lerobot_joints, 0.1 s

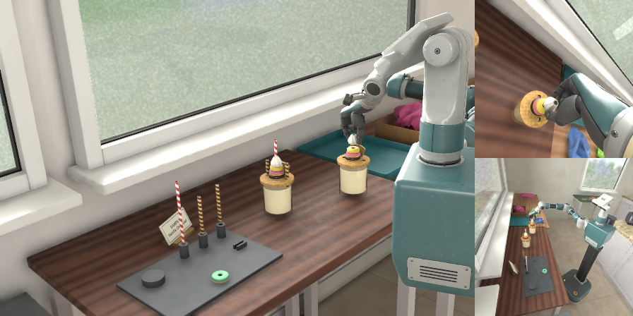R joints 81 109 -76 94 75 -62 23, 363 -656 190, -4 -7 -100, 83 -56 0, 17, tips 15 23 125, 15 66 126, 7 43 72, -10 40 64, -21 39 58. Torso joints 659. Base. Camera -36 1010 816, 40 -84 -37, -91 -41 -6
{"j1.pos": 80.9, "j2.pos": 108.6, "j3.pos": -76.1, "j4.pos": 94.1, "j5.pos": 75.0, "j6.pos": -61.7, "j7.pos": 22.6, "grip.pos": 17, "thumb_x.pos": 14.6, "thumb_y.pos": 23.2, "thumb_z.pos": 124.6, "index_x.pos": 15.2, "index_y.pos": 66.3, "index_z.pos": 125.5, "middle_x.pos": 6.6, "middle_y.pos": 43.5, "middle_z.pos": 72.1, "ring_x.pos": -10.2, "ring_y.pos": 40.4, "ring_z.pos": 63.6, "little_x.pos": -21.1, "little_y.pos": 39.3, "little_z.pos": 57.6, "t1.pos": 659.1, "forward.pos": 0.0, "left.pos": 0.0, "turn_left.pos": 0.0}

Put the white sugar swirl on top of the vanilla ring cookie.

{"j1.pos": 80.4, "j2.pos": 108.8, "j3.pos": -77.5, "j4.pos": 94.5, "j5.pos": 74.7, "j6.pos": -60.0, "j7.pos": 23.4, "grip.pos": 2, "thumb_x.pos": 14.7, "thumb_y.pos": 27.1, "thumb_z.pos": 124.0, "index_x.pos": 15.6, "index_y.pos": 62.5, "index_z.pos": 124.7, "middle_x.pos": 6.5, "middle_y.pos": 43.4, "middle_z.pos": 72.0, "ring_x.pos": -10.3, "ring_y.pos": 40.6, "ring_z.pos": 64.1, "little_x.pos": -20.6, "little_y.pos": 39.3, "little_z.pos": 57.5, "t1.pos": 659.1, "forward.pos": 0.0, "left.pos": 0.0, "turn_left.pos": 0.0}
